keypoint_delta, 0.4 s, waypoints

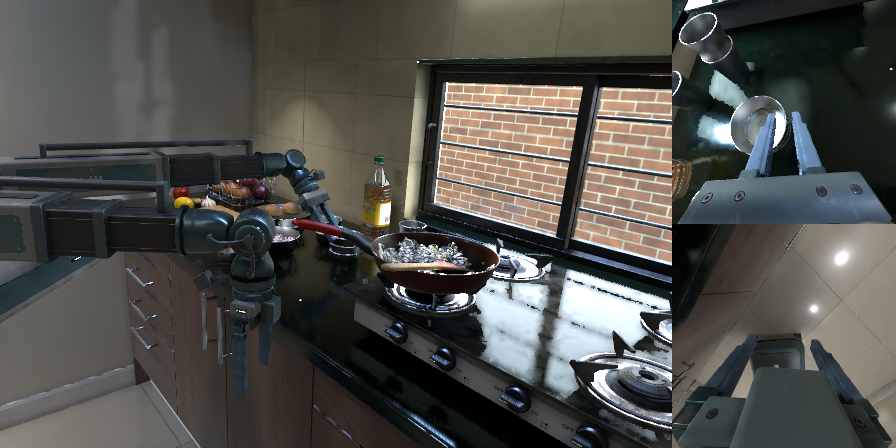R -115 454 680, 0 100 0, -26 0 -96, 80. L 15 393 1246, 55 74 -39, -69 14 -71, 23. Camera 1331, 1 28 96, 100 -5 0

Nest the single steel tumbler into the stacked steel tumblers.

R500500500 L499499502492500488511496506
